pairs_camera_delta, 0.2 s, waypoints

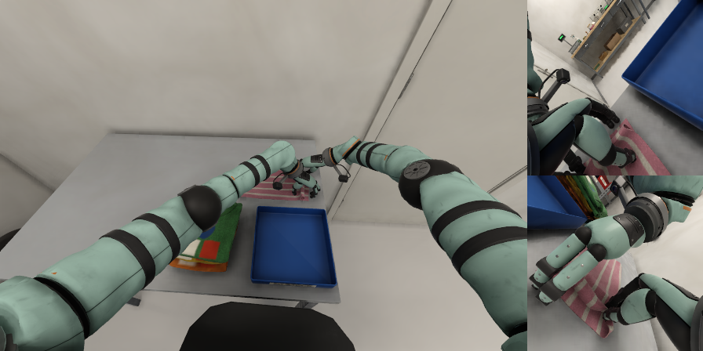R 148 -6 750, -19 50 85, -96 -27 -5, 0, tips 13 33 105, 18 44 106, 3 40 106. L 143 66 703, 0 61 79, -99 -10 7, 47, tips 13 -9 105, 18 -69 106, 3 -69 105. Base. Camera 596, -1 -64 -77

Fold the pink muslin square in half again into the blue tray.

R: position x=+0 y=+0 z=+0 rotation rx=-0.4 ry=+0.6 rz=-0.5 thumb thumb_x=+1 thumb_y=+10 thumb_z=-3 index index_x=-1 index_y=-9 index_z=-3 middle middle_x=+1 middle_y=-4 middle_z=-2 | L: position x=-3 y=+2 z=+2 rotation rx=-0.1 ry=-0.3 rz=+0.3 grip=-9 thumb thumb_x=+0 thumb_y=-5 thumb_z=+0 index index_x=+0 index_y=+5 index_z=+0 middle middle_x=+0 middle_y=+5 middle_z=+0 | base forward=+0 left=+0 turn_left=+0.0
